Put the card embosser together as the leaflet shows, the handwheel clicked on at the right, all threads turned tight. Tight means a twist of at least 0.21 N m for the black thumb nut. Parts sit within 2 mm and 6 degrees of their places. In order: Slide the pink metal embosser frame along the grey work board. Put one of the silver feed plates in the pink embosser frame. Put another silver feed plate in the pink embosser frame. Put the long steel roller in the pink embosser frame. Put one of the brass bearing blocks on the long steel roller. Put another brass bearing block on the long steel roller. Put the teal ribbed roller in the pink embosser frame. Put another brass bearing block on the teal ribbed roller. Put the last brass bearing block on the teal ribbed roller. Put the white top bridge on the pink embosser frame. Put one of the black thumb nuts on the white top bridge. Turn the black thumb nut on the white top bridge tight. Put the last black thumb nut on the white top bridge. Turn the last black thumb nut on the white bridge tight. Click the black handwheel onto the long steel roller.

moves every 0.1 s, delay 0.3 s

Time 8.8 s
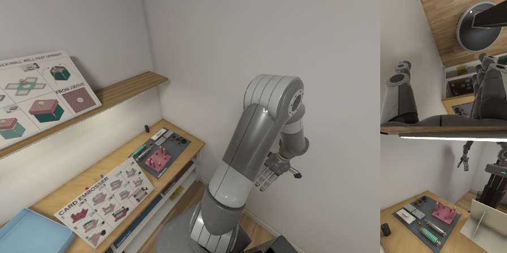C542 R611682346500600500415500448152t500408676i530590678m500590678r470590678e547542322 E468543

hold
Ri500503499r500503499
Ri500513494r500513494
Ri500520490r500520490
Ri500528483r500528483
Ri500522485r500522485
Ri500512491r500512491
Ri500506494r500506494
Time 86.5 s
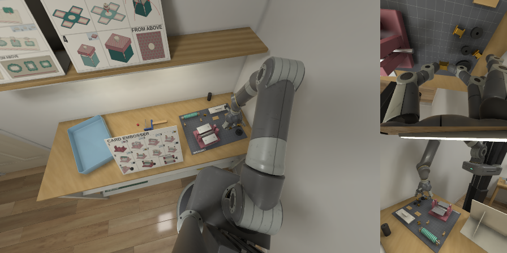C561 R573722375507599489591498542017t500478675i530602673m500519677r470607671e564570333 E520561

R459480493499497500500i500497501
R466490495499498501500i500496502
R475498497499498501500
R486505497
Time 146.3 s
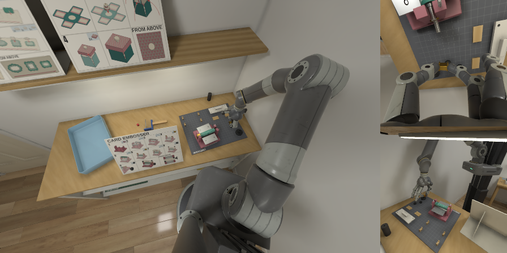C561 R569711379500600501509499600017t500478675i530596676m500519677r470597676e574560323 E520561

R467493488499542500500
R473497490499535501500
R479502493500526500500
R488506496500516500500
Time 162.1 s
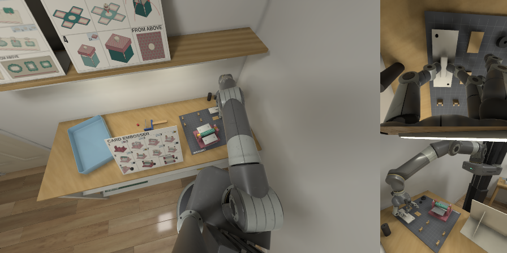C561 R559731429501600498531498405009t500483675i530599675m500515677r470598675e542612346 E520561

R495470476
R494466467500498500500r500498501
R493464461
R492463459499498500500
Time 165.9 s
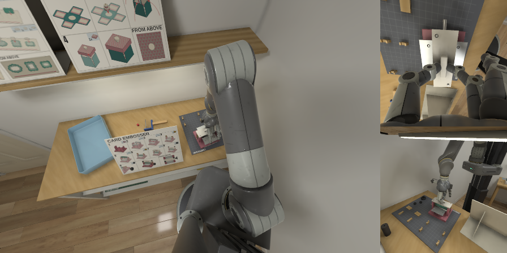C561 R530708364501600498541497409009t500483675i530595677m500515677r470595677e520552318 E520561

hold
hold
hold
hold
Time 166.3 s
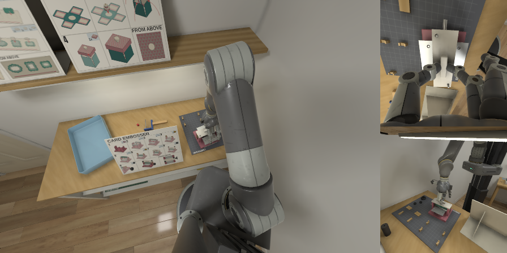C561 R530709364501600498541497409009t500483675i530595677m500515677r470595677e520553319 E520561

hold
hold
hold
hold
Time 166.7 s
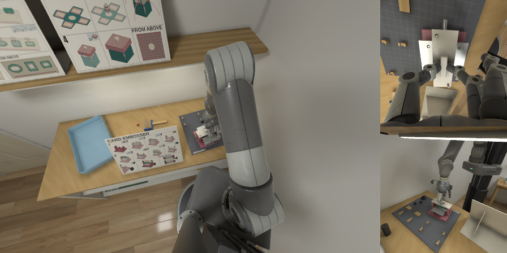C561 R530709364501600498541497409009t500483675i530595677m500515677r470595677e520553319 E520561

R500500499t500516493m500473487
Rt500502499m500497499
Rt500499500m500501500
Rt500498500m500502500
Rt500497500m500503500
Rt500493500i500507497m500507500r500507497
Rt500490500i500517491m500508500r500517491
Rt500490501i500523486m500506500r500521487
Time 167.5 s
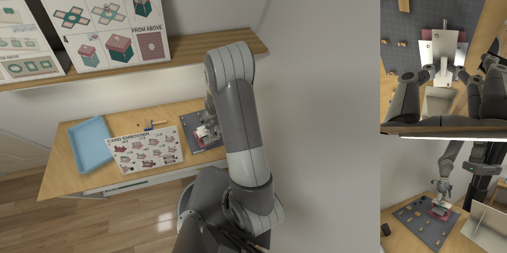C561 R530709364501600498541497409014t500481675i530595677m500518678r470595677e520553319 E520561

R500496500t500491501i500519487r500518487
R500492500t500495501r500514489
R500487500t500500501i500508493r500509492
R501484501t500503500r500506495
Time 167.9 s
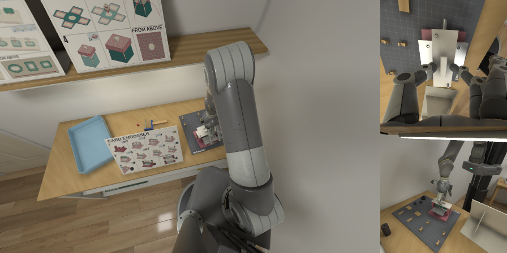C561 R530709364501600498541497409030t500472675i530613667m500525678r470612667e520553319 E520561

R500486501i500504496
R500490500
R500495500
hold
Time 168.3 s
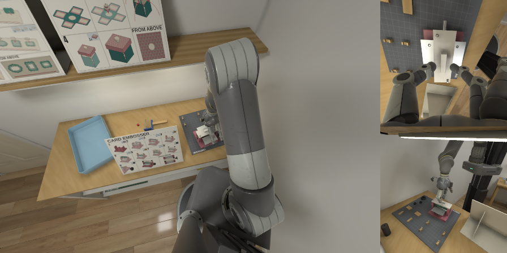C561 R530703364501600498541498409031t500471676i530623658m500525678r470623658e520550316 E520561

hold
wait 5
R507501503500492500500t500497500m500504500
R514501508500481500500
R521501513500471500500m500503500
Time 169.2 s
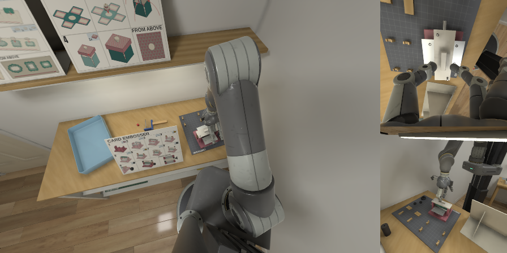C561 R530701364501600498541497409030t500472676i530624657m500525678r470624657e520548314 E520561

R526502517500463501500
R529503518500458501500
R531502520501456501500
R531502520501455501500
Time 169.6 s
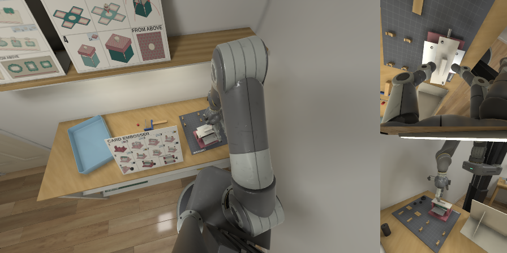C561 R536702367502600498563497423036t500469676i530624657m500529678r470624657e525549317 E520561

R531503519500455500500
R530507519500455500500
R529510519500455501500e542515509
R528515517500455501500
